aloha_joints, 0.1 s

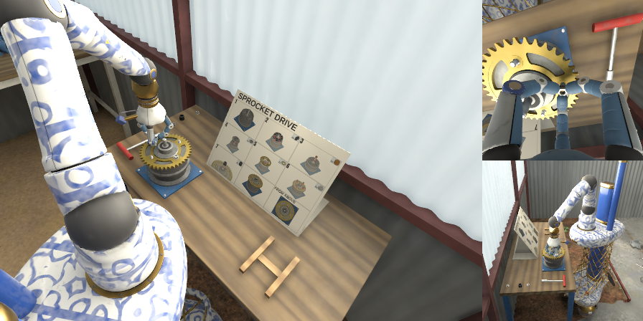R joints -42 36 -37 111 32 43 -25, 485 101 123, 1 1 -100, 98 20 1, 12, tips 0 -14 132, 12 7 132, -12 6 132. Torso joints 576. Base. Camera -161 -244 756, 69 5 -72, 15 -99 7
[-0.738, 0.634, -0.642, 1.934, 0.563, 0.743, -0.431, 0.08, 0.000, -0.014, 0.132, 0.012, 0.007, 0.132, -0.012, 0.006, 0.132, 0.576, 0.000, 0.000, 0.000]

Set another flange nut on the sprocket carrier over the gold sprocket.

[-0.731, 0.643, -0.633, 1.935, 0.570, 0.732, -0.436, 0.00, 0.000, -0.012, 0.131, 0.008, 0.005, 0.130, -0.007, 0.004, 0.130, 0.576, 0.000, 0.000, 0.000]
